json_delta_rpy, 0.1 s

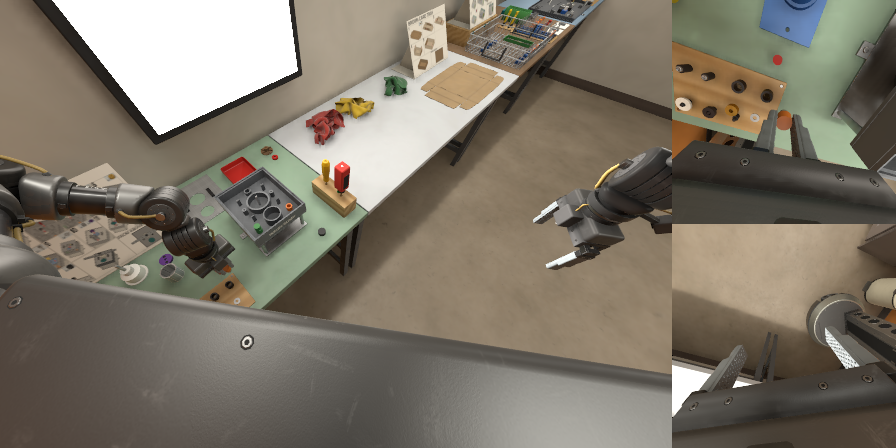R 419 -440 1128, 0 0 -100, -100 6 0, 110. L 308 383 927, 1 0 -100, 87 -50 1, 20. Base. Camera 116 10 1591, 51 7 -86, 15 -99 0

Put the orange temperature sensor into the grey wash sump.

{"left": {"position": {"x": 14.0, "y": -7.4, "z": 18.5}, "grip": 0.00}}
